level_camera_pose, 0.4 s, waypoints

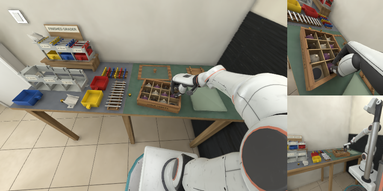R 210 543 466, -4 100 7, -51 -8 86, 0, tips 21 52 176, 23 79 178, 10 64 89, -14 61 80, -31 60 72. Base. Camera 614, 0 77 64, 100 0 0
R553636367496600507449492586000t500500500i500500500m500500500r500500500l500500500 B500500500

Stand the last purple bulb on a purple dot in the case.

R553638366496600508449491586000t500499500i500501500m500499500l501500500
